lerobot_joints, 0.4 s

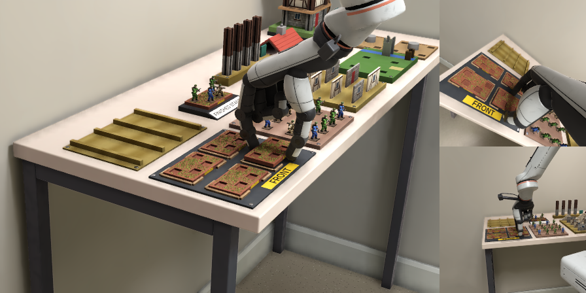R joints -24 14 128 -77 29 96, 562 147 24, -1 0 -100, 95 -31 -1, 31, tips 21 31 177, 22 102 178, 9 64 89, -15 61 80, -31 59 72. Torso joints 464. Camera 427 1264 501, 18 -90 -40, -98 -22 5
{"j1.pos": -24.2, "j2.pos": 14.1, "j3.pos": 127.9, "j4.pos": -76.5, "j5.pos": 29.4, "j6.pos": 95.6, "grip.pos": 23, "thumb_x.pos": 21.1, "thumb_y.pos": 30.7, "thumb_z.pos": 176.8, "index_x.pos": 21.7, "index_y.pos": 101.7, "index_z.pos": 177.8, "middle_x.pos": 8.9, "middle_y.pos": 63.8, "middle_z.pos": 89.0, "ring_x.pos": -14.6, "ring_y.pos": 60.8, "ring_z.pos": 79.6, "little_x.pos": -31.1, "little_y.pos": 59.1, "little_z.pos": 72.0, "t1.pos": 464.4}

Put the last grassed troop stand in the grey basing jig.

{"j1.pos": -24.2, "j2.pos": 14.2, "j3.pos": 127.9, "j4.pos": -76.7, "j5.pos": 29.3, "j6.pos": 95.7, "grip.pos": 25, "thumb_x.pos": 21.1, "thumb_y.pos": 27.5, "thumb_z.pos": 177.0, "index_x.pos": 21.6, "index_y.pos": 104.9, "index_z.pos": 178.0, "middle_x.pos": 8.9, "middle_y.pos": 63.9, "middle_z.pos": 88.9, "ring_x.pos": -15.0, "ring_y.pos": 61.3, "ring_z.pos": 79.3, "little_x.pos": -30.4, "little_y.pos": 59.0, "little_z.pos": 72.0, "t1.pos": 464.4}
